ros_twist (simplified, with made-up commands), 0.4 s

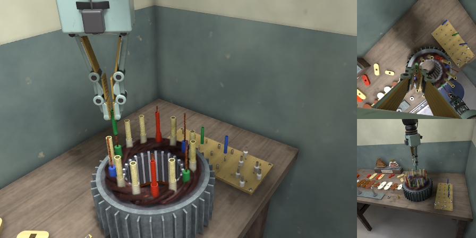R 919 -24 254, 0 0 -100, -77 -64 0, 8. Camera 467 335 565, 52 -67 -52, -79 -61 -1

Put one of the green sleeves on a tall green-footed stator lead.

twist: {linear: {x: 0.000, y: 0.000, z: -0.077}, angular: {x: -0.01, y: 0.00, z: 0.00}}
gripper: {position: 0.019}
